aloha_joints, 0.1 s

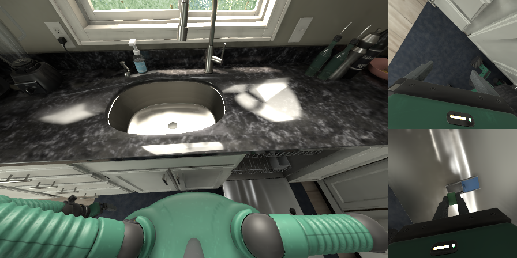R joints 91 87 0 90 -23 4 -65, 41 -557 300, -4 2 -100, -7 -100 -2, 24. L joints 75 37 2 135 -9 8 -35, 148 475 551, 0 -1 -100, 48 -88 0, 110. Torso joints 382. Base. Camera 103 -4 1364, 58 -3 -81, -5 -100 0
[1.303, 0.644, 0.040, 2.358, -0.156, 0.148, -0.618, 1.00, 1.589, 1.513, -0.008, 1.575, -0.398, 0.076, -1.127, 0.21, 0.382, 0.000, 0.000, 0.000]

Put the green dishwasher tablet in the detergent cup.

[1.302, 0.644, 0.039, 2.358, -0.156, 0.147, -0.617, 1.00, 1.621, 1.695, 0.005, 1.360, -0.448, 0.101, -1.175, 0.17, 0.382, 0.000, 0.000, 0.000]
